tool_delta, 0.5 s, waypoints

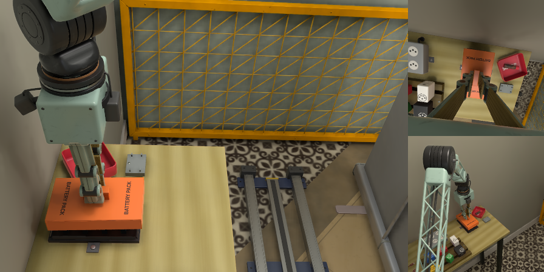R -158 611 505, 2 100 0, -5 0 100, 15. Camera 711, 4 68 73, 100 -6 0

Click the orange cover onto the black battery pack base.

R504499503500502502485
